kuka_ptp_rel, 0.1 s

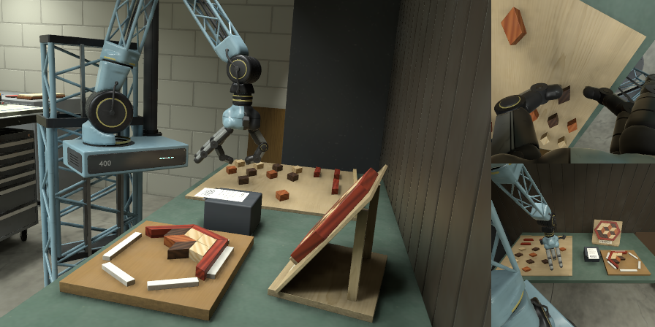R joints -76 11 -41 133 11 39 150, 405 270 90, 1 0 -100, -55 -84 0, 34, tips 0 -30 158, 30 125 157, 0 27 160, -30 125 157. Torso joints 454. Base. Camera 1388 -508 361, -76 62 -21, 62 78 6

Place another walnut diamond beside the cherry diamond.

PTP_REL {A1 -1.15, A2 0.73, A3 1.03, A4 0.09, A5 0.70, A6 -0.75, A7 1.59}
GRIP(34.1)
